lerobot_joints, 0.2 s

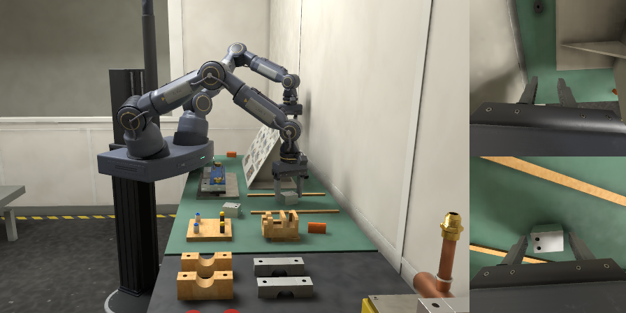R joints -20 71 -23 58 2 57 49, 619 -85 26, -1 0 -100, -62 -78 0, 74. L joints 60 30 50 95 -46 67 -63, 434 416 162, 0 0 -100, -93 -38 0, 35. Torso joints 582. Base. Camera 1017 -1212 449, -46 86 -24, 88 47 0
{"right_j1.pos": -20.3, "right_j2.pos": 71.5, "right_j3.pos": -22.7, "right_j4.pos": 57.5, "right_j5.pos": 2.3, "right_j6.pos": 57.0, "right_j7.pos": 49.0, "right_grip.pos": 67, "left_j1.pos": 59.9, "left_j2.pos": 29.9, "left_j3.pos": 49.9, "left_j4.pos": 94.8, "left_j5.pos": -46.2, "left_j6.pos": 66.9, "left_j7.pos": -63.1, "left_grip.pos": 32, "t1.pos": 581.7, "forward.pos": 0.0, "left.pos": 0.0, "turn_left.pos": 0.0}

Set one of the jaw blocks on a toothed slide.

{"right_j1.pos": -20.3, "right_j2.pos": 71.6, "right_j3.pos": -22.8, "right_j4.pos": 57.4, "right_j5.pos": 2.3, "right_j6.pos": 57.0, "right_j7.pos": 49.1, "right_grip.pos": 31, "left_j1.pos": 59.9, "left_j2.pos": 29.9, "left_j3.pos": 49.9, "left_j4.pos": 94.8, "left_j5.pos": -46.2, "left_j6.pos": 66.9, "left_j7.pos": -63.1, "left_grip.pos": 32, "t1.pos": 581.7, "forward.pos": 0.0, "left.pos": 0.1, "turn_left.pos": 0.0}
